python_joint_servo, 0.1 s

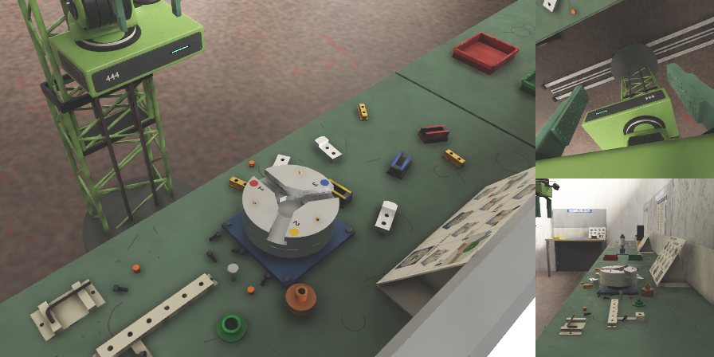R joints 8 0 147 0 34 0, 391 -45 388, 0 0 -100, -12 -99 0, 104. Torso joints 816. Base. Camera 1188 -467 838, -50 48 -72, 67 74 2
arm.servo_j([0.132, -0.007, 2.560, -0.003, 0.593, -0.008])
arm.gripper.move(0.104)
torso.move(0.816)
base.move(0.000, 0.000, 0.000)

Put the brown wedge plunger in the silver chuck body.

arm.servo_j([0.133, -0.008, 2.559, -0.002, 0.595, -0.008])
torso.move(0.812)
